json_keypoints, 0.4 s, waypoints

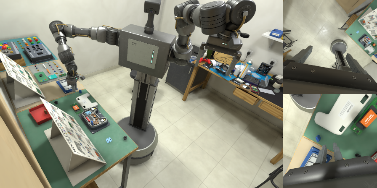R 342 -434 65, 0 0 -100, 94 34 0, 21. L 481 411 617, 0 0 -100, 0 -100 0, 110. Camera 1126 328 914, -74 -21 -63, -37 92 12
{"right": {"points": [341.4, -433.8, 185.4, 322.2, -441.1, 65.4, 361.0, -426.9, 65.4]}, "left": {"points": [480.8, 411.3, 736.9, 480.8, 346.3, 616.9, 480.8, 476.3, 616.9]}}

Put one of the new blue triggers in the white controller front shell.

{"right": {"points": [296.4, -426.6, 184.6, 277.4, -434.4, 64.6, 315.1, -417.6, 64.6]}, "left": {"points": [481.3, 411.5, 736.6, 481.3, 346.5, 616.6, 481.3, 476.5, 616.6]}}
